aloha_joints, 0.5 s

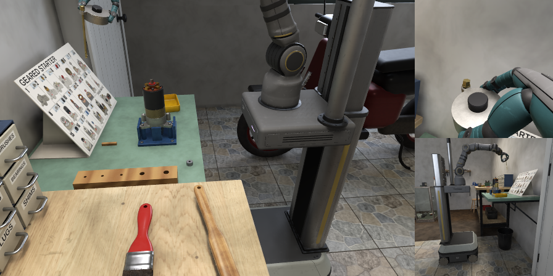R joints -12 16 -29 84 -104 -46 136, 619 40 1245, 33 59 -73, 92 -3 39, 63, tips 13 4 105, 20 80 107, 5 78 106. Torso joints 578. Base. Camera 406 919 1379, -8 -84 -53, -100 10 0
[-0.214, 0.279, -0.500, 1.458, -1.809, -0.803, 2.374, 0.78, 0.013, 0.004, 0.105, 0.020, 0.080, 0.107, 0.005, 0.078, 0.106, 0.578, 0.000, 0.000, 0.000]

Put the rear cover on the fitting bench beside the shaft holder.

[-0.355, 0.292, -0.379, 1.481, -1.773, -0.761, 2.401, 0.60, 0.014, 0.028, 0.103, 0.018, 0.075, 0.108, 0.007, 0.063, 0.104, 0.578, 0.000, 0.000, 0.000]
